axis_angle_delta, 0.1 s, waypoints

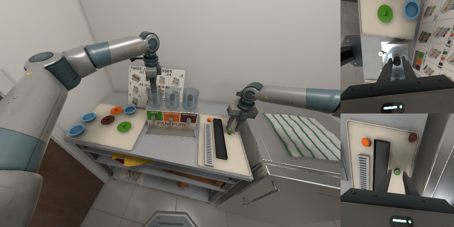R 599 -355 50, 0 0 -100, -16 -99 0, 41. L 685 110 224, 0 0 -100, 100 8 0, 34. Base. Head 2 42. Camera 140 2 581, 74 3 -67, 4 -100 0

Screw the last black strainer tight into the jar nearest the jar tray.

right position: 0.0 0.0 0.0
left position: 0.0 0.0 0.1; rotation: 0.00 0.00 1.00 45.9
base: 0.0 0.0 0.0
head: -0.3 0.0
